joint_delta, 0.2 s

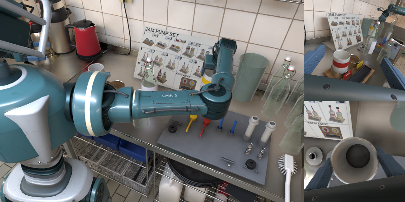R joints 106 88 -104 77 -83 66 -9, 462 -614 209, 45 2 -90, -5 -100 -5, 83. L joints 67 66 -76 98 -12 45 -94, 498 167 273, 24 -97 -10, -97 -24 -1, 110. Torso joints 508. Base. Camera -400 -401 819, 73 6 -68, 7 -100 0

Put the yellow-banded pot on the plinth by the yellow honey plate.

R510455477515523492494490 L499500500499501501499500
